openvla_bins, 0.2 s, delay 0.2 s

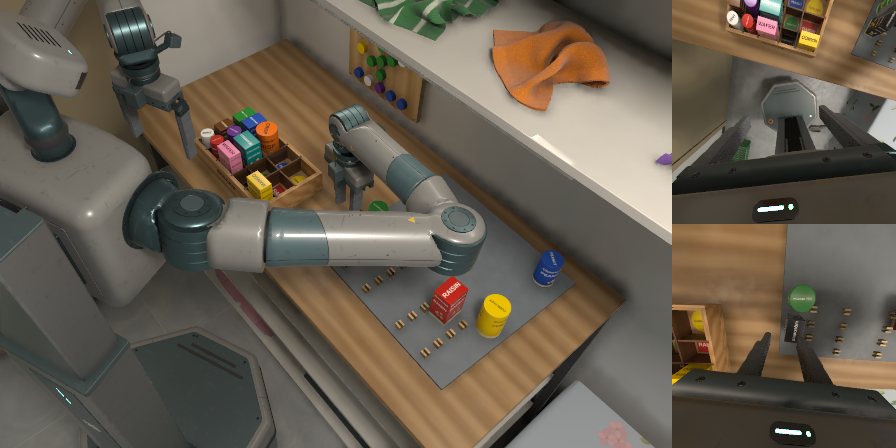R 27 -41 1374, 0 62 79, 54 66 -52, 49. L -358 -173 1202, -1 62 79, 89 37 -28, 128. Base. Camera 1177, 0 -62 -79

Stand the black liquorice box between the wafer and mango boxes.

129 129 128 128 128 128 97 128 128 128 128 128 128 255 128 128 128
